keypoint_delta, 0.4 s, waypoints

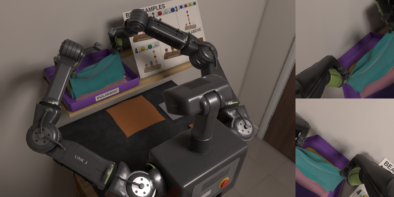R -124 627 1043, -10 99 9, -64 -13 75, 0, tips 12 53 118, 21 44 123, 3 58 125, -13 47 122, -28 50 109. L -292 668 932, -6 99 13, 49 14 -86, 0, tips 15 -39 125, 21 -51 126, 4 -51 125, -13 -47 121, -28 -49 109. Base. Camera 1119, 1 65 76, 100 -2 0

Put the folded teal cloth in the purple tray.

R489504515500499499500499499t508522487i497482490m501490495r500501500l500500500 L490501515499500501499500501t503476490i498514494m500506497r500499500l500499500 B500500500
